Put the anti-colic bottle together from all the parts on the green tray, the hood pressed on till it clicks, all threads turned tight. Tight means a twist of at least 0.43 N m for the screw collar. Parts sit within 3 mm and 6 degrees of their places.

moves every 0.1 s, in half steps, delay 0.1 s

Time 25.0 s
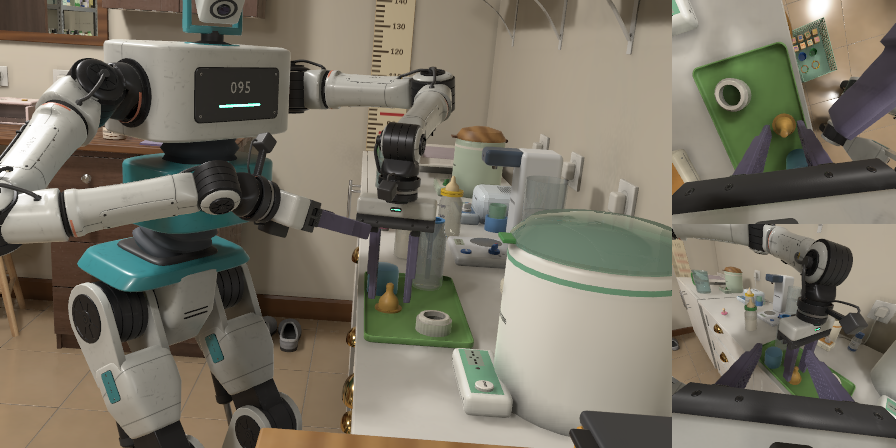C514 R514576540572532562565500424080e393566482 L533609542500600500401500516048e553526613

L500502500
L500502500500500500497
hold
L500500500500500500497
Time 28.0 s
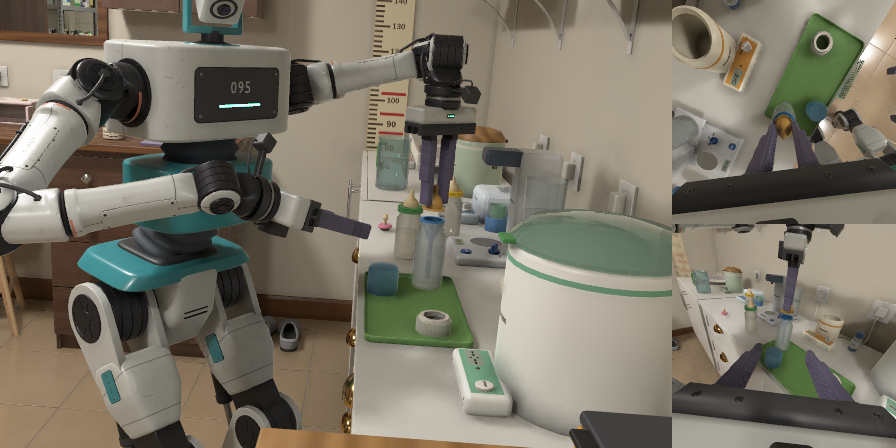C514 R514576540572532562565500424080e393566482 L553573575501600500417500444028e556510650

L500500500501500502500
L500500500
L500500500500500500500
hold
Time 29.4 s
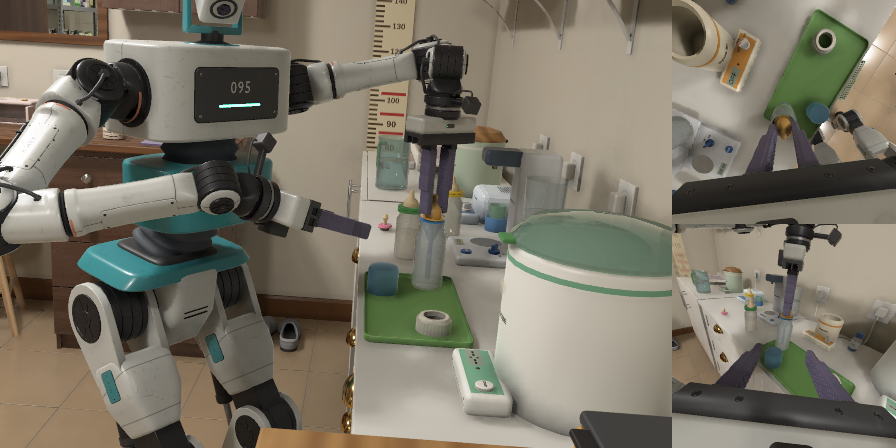C514 R514576540572532562565500424080e393566482 L553577574500600500417500444027e556511650

hold
hold
hold
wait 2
L499474498500500500524
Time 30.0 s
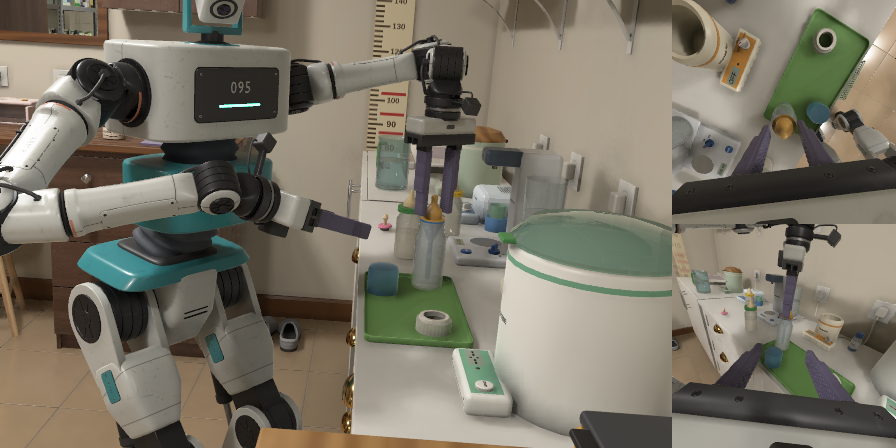C514 R514576540572532562565500424080e393566482 L553577575500600500417500444050e556511650

L499452491500496500500
L498464460500486500500
L499492427500474500500
L495528412500468500500
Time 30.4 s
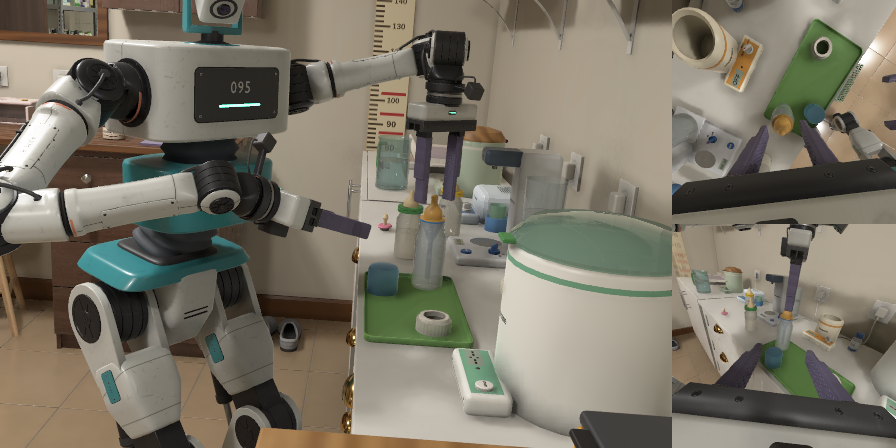C514 R514576541572532562565500424080e393566482 L553571571500600499420500440069e556508646

L496552409499468498500
L496562409499468498500
L496564409499468498500
L496564409499468498500
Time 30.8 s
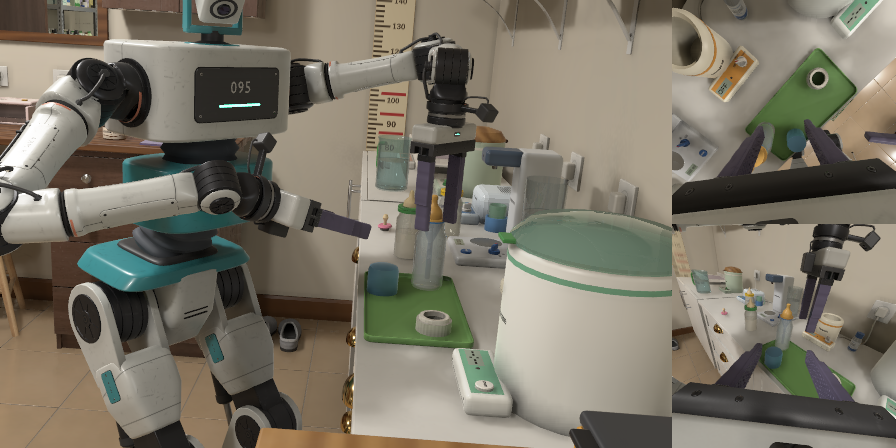C514 R514576541572532562565500424080e393566482 L552580551500600500436500423074e555511626

L499564410497468500500
L497564411497468500500
L498560415499468498500
L498548432499476498500
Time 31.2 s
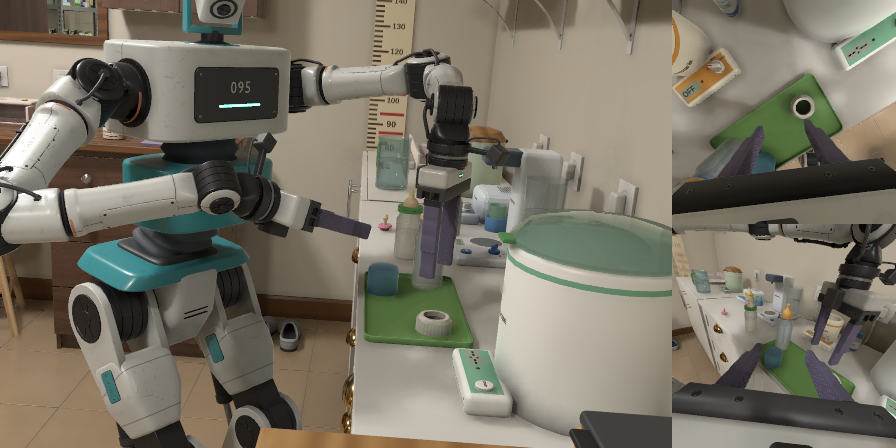C514 R514576541572532562565500424080e393566482 L550593532499600500457500410074e549518606

L499534454497484500500
L502516476
L501504492499496498500
hold
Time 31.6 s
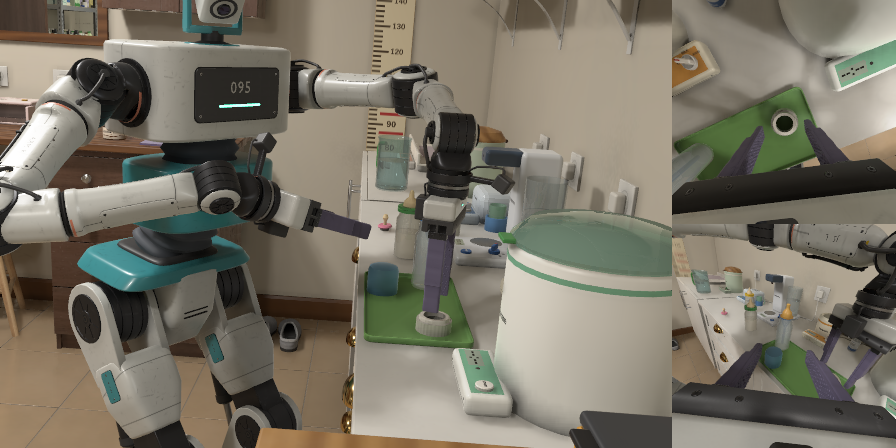C514 R514576540572532562565500424080e393566482 L550601521499600500469500405074e542524595

L500500500499500498500
hold
hold
hold
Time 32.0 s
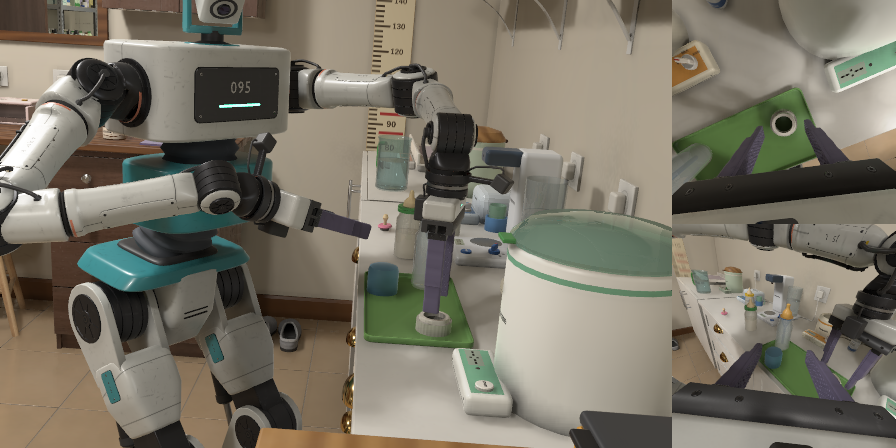C514 R514576540572532562565500424080e393566482 L550601521500600500470500405074e543524595

L500512500500502500494
L501526502
L501532502
L500530500
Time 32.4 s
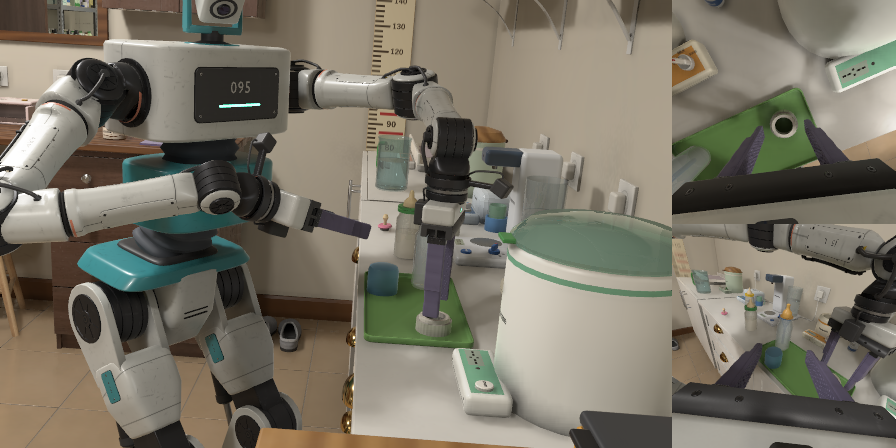C514 R514576540572532562565500424080e393566482 L550604521500600500469500405074e543525595

L499526498
L500520500
L500512503
L500506500500500500477
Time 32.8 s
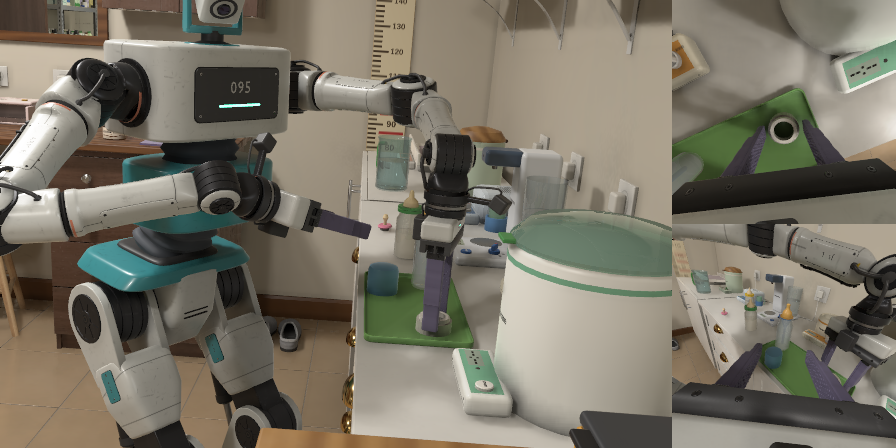C514 R514576540572532562565500424080e393566482 L550609521500600500469500405068e542528595

L500502500
L500502500
hold
hold
R500500500500500500494 L500476500500498500500
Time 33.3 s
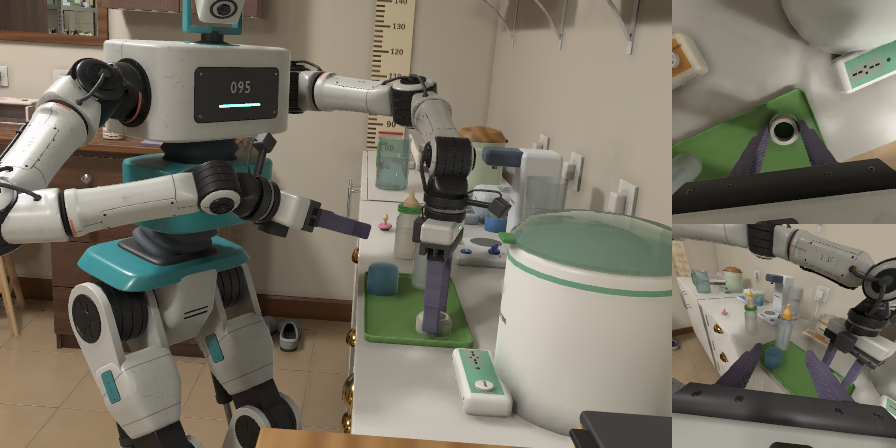C514 R514576541572532562565500424080e393566482 L550610521500600500469500405055e542529595

L500446500500494500500
L501414504500484500500
R504500502 L499402513501474502500
R519508516 L501406539501472502500e517436540
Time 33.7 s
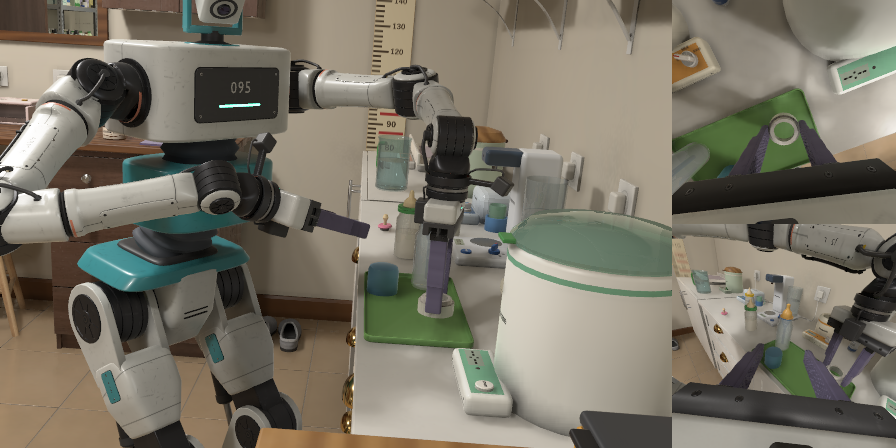C514 R514576541572532562565500424074e393566482 L550599521500600499475499403055e543523596

R536518533 L504422566503470500500e528440566
R555524549 L506434587503470500500
R568530559 L505442595501472502500
R573534563 L505446598501472502500
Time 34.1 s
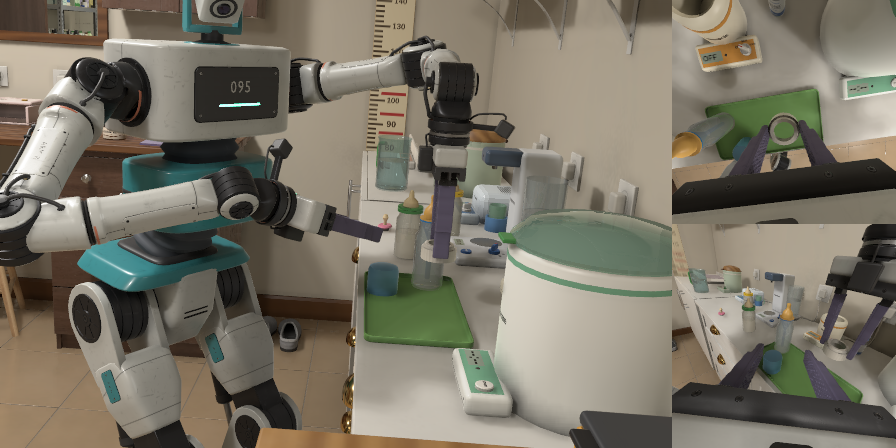C514 R522580547571532562566500424074e402570483 L551581534501600500497500400055e549510609

R574534565 L505446598501472502500
R574534565 L503446596501472502500
R573534563 L503446596503472500500
R566530556 L505448595504472502500
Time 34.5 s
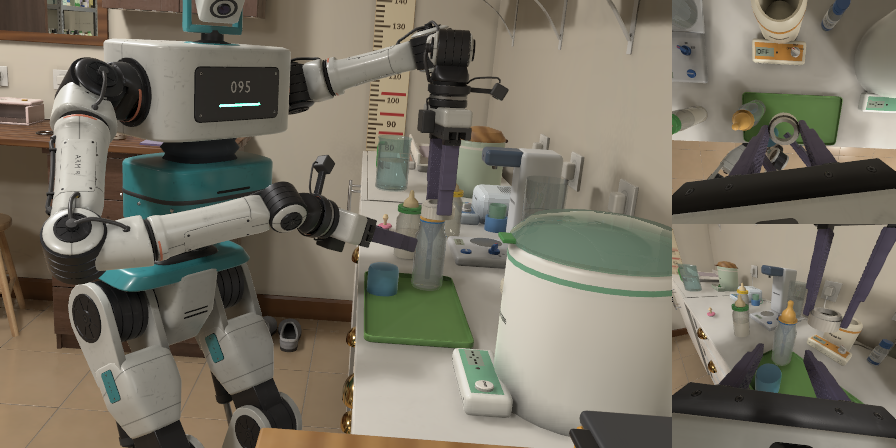C514 R538587561571532562566500425074e421577491 L552569555501600499519499402055e554504631

R557526548 L506456590502474503500
R547522540 L503486562501478502500
R539518533 L501516532503484500500
R530514525500502500500 L500520510503492500500
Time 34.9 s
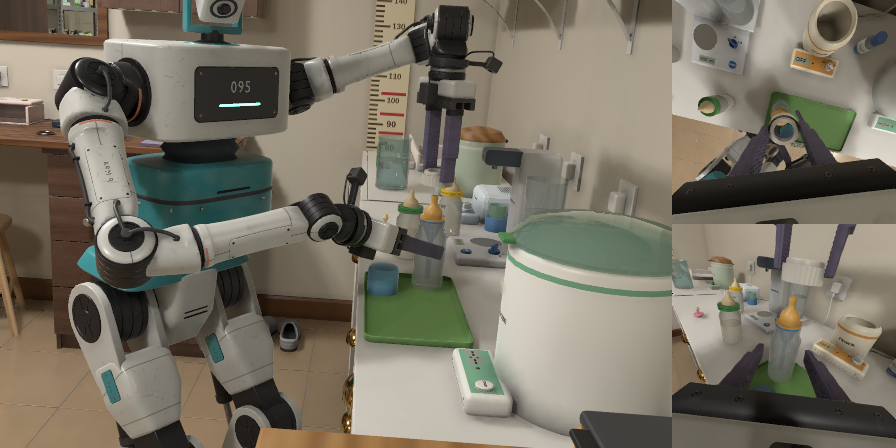C514 R551593572571532562566500425074e435580500 L553561573500600499537499407055e554502648

R523510518 L501508502
R514506512
hold
R503502500
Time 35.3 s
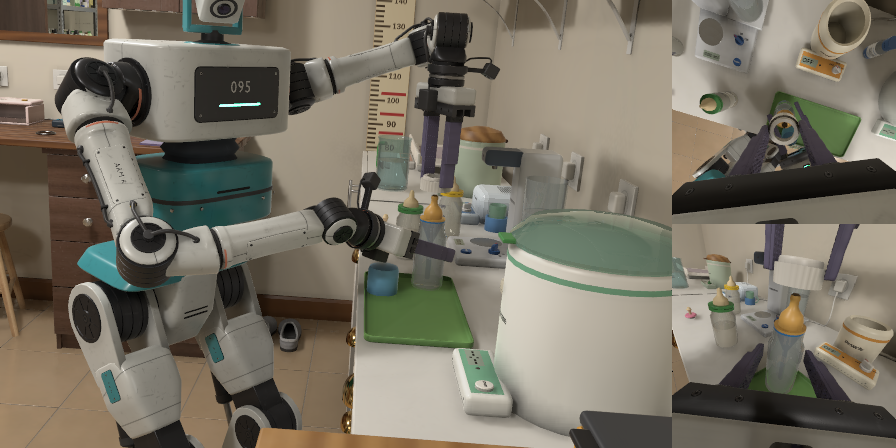C514 R556595577572532562565500424074e440581504 L553563575500600500541500409055e554502649

R503500500500500500474
R501500502
R501500502
hold
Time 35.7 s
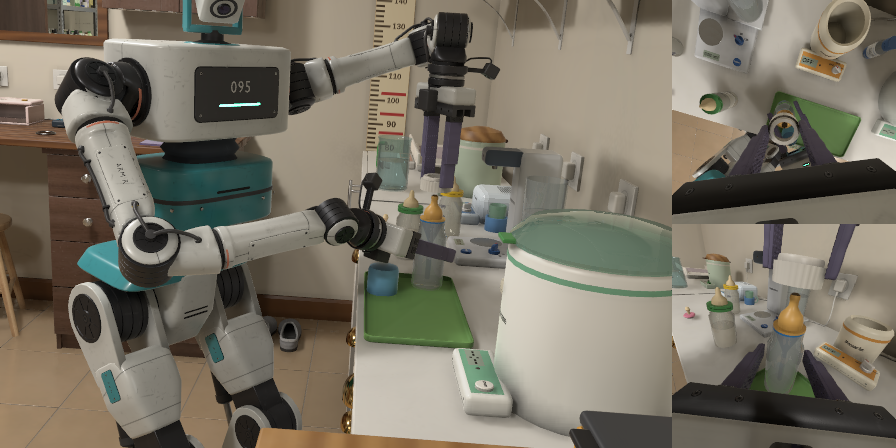C514 R557596577572532562565500424060e440581504 L553563575500600500541500409055e554502649

hold
hold
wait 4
L502520499
L502538499500498500500e503508500
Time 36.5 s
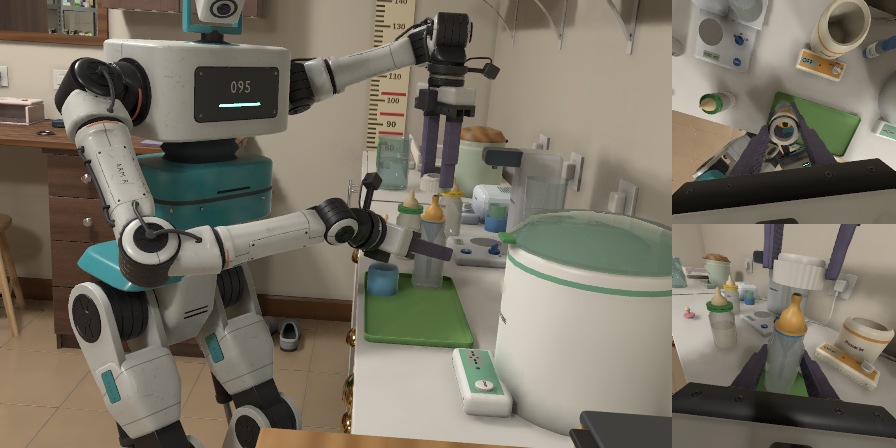C514 R557595577572532562565500424056e440581504 L553564574500600500541500409055e554502649

L502548499
L502548499
L500542500
L500532500
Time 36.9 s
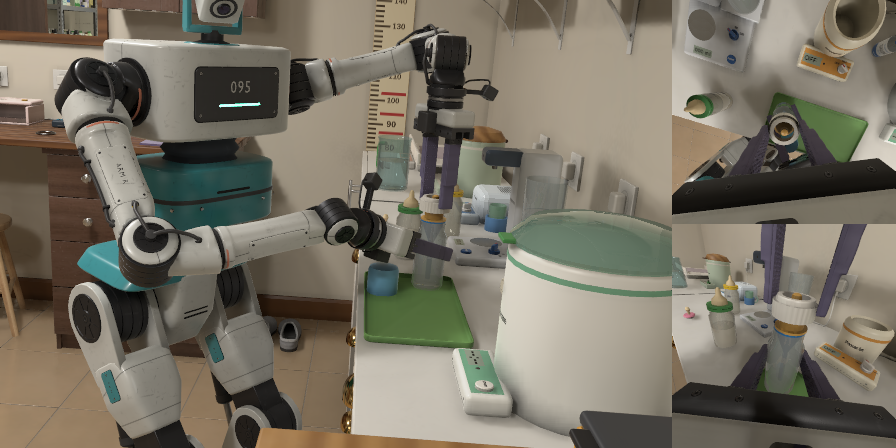C514 R557595577572532562565500424056e440581504 L554574574500600501541501409055e555505649

L500526500
L500522500501504502500
L500512500501524502500
R500502500 L502504499499550498500
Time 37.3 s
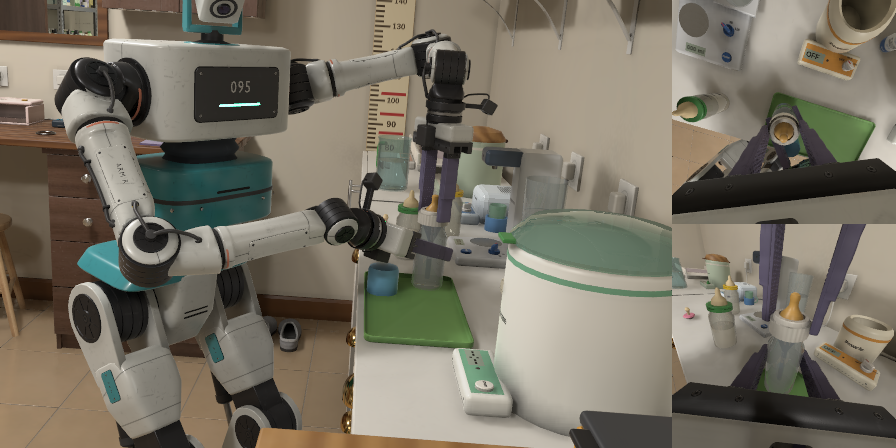C514 R557595577572532562565501424056e440581504 L553579574499600501538501408055e556508649

L500504500500578500500
L502504499498598501500e502508499
L503504500498606501500
L503504500500606500500
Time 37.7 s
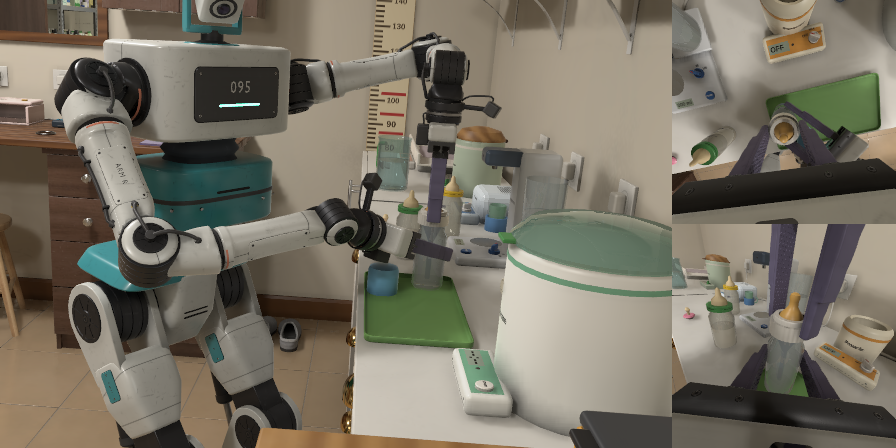C514 R557595577572532562565500424056e440582504 L553579574500600500478500403055e556510649

L502504499500606500500
L502504499500608500500
L503504500498608501500e501506502
L503504500498608501500
